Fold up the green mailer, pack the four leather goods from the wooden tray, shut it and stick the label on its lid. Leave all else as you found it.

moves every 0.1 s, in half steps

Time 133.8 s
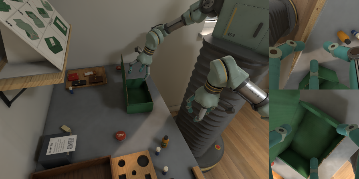C543 R507638440467594494593534515091t500446647i547527646m454526647e538604509 L570628353493600501467498405039t500528647i524486646m476486647e632593320

R500496548501512501500 L503498500 B495497525
R502498548500512500500 B495498525
R499496550500514500500 B496498525
R501496547500514500500e510486538 B496497526
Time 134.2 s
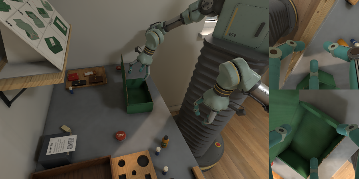C543 R507638440466594495593534515091t500446647i547527646m454526647e535600511 L577628350493600500475498403039t500528647i524486646m476486647e642593321

R500496547500512500500e511488534 B496497525
R500498547500512500500e511486536 B496497525
R500498548500512500500 B496497524
R499496545500512500500 B496497524
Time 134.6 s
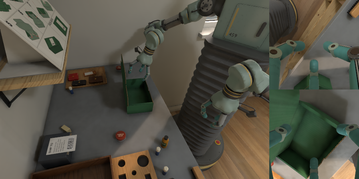C543 R507638440466594495593534515091t500446647i547527646m454526647e532597512 L584629348493600500481498402039t500528647i524486646m476486647e651593323

R500496544500512500500 B496498523
R501496543500512500500 B496498523
R502498542501510502500 B496498523
R501496542501510502500 B496497522
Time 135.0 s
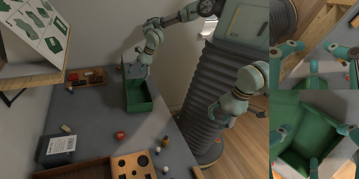C543 R507638440466594494593534514091t500446647i547527646m454526647e529592513 L592628345493600499488498401039t500528647i524486646m476486647e659593326

R500498542500510500500 B496497521
R500496542500510500500e507478531 B496498521
R501498540500510500500 B497498520
R501496538500510500500 B497498520
